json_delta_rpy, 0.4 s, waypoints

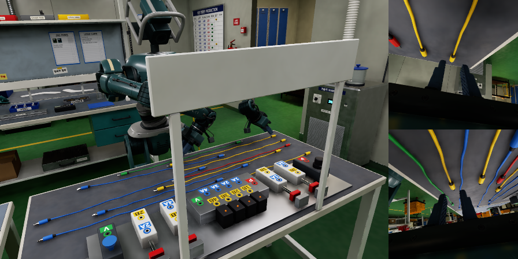R 278 -21 48, 0 -70 -71, 100 0 0, 25. L 277 482 46, 0 69 -72, -100 2 1, 30. Base. Camera 1161 -384 530, -83 42 -36, 46 89 -4

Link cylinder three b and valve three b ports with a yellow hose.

{"right": {"position": {"x": -0.8, "y": -23.6, "z": -26.9}, "rotation": {"roll": 0.3, "pitch": 0.3, "yaw": 0.5}, "grip": 0.19}, "left": {"position": {"x": 2.0, "y": 31.0, "z": -26.1}, "grip": 0.19}, "base": {"forward": -0.2, "left": -0.1, "turn_left": 0.0}}
